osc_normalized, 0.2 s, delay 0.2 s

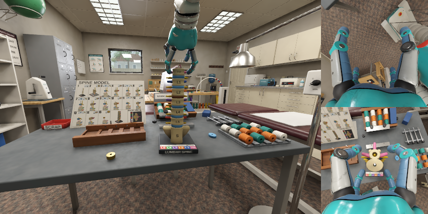R 529 -297 312, 66 -32 -68, -74 -43 -51, 77, tips 0 -45 123, 45 0 123, 0 45 123, -45 0 123. L 361 259 308, 0 0 -100, 0 -100 0, 126, tips 0 73 123, 73 0 123, 0 -73 123, -73 0 123. Base. Head -27 11. Camera 162 -42 247, 88 -44 -19, -45 -89 0

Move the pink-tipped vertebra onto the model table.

[0.005, -0.004, 0.000, 0.000, 0.000, 0.000, -0.23, 0.000, 0.000, 0.000, 0.000, 0.000, 0.000, 0.000, 0.000, 0.000, 0.000, 0.000, 0.000, 0.000, 0.000, 0.000, 0.000, 0.000, 0.000, -1.00, 0.000, 0.000, 0.000, 0.000, 0.000, 0.000, 0.000, 0.000, 0.000, 0.000, 0.000, 0.000, 0.000, 0.000, 0.000, 0.000, 0.000]
